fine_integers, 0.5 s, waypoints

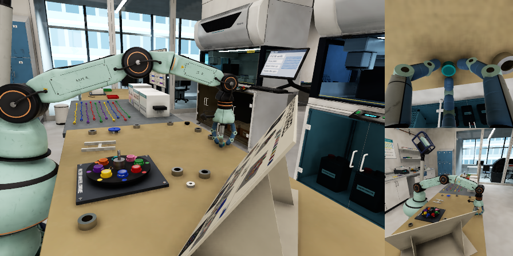R 607 -274 15, 1 0 -100, 82 57 1, 34, tips 0 -25 146, 21 12 146, -22 13 146. Base. Camera -86 -878 328, 63 73 -27, 76 -65 4
60661,-27372,1471,14522,27780,137,3384,0,-2485,14626,2134,1222,14640,-2189,1273,14623,0,0,0

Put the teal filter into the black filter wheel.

60662,-27374,1472,14522,27778,140,1893,0,-1716,14625,1396,846,14644,-1498,906,14626,0,0,-3
